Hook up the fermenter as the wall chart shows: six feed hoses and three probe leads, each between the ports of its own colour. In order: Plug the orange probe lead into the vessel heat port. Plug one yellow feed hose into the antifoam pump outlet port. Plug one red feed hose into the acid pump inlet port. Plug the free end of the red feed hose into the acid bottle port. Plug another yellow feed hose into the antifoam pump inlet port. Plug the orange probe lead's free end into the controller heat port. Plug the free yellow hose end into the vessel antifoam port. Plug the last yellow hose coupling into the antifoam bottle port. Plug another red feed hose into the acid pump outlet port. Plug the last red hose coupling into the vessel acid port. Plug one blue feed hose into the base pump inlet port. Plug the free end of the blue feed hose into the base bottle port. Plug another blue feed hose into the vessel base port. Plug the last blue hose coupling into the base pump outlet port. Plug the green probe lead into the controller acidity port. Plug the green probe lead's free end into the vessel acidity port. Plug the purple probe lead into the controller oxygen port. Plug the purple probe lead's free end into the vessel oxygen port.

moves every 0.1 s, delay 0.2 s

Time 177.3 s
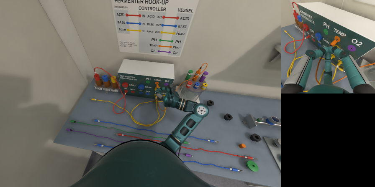C552 R527625353455537581587537532000t500493653i505503654m494504653e526639270

R499503504
R499503504
R499502504
R497498504t500516491i480488486m519489487
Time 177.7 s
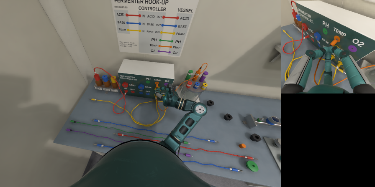C552 R527627355455537581587537532000t500493653i505503654m494504653e526639271

R496494505t500519489i477487483m522487484
R497495504t500521487i474485479m525486481
Rt500523485i471483476m527484478
Rt500526482i469482472m530483474
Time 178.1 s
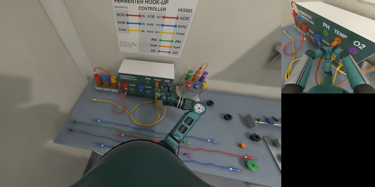C552 R526625356455537581587537532000t500494653i505503654m494504653e526639272

Rt500528481i466481469m532481471
R501500503
R501499506
R501499509
R502500510
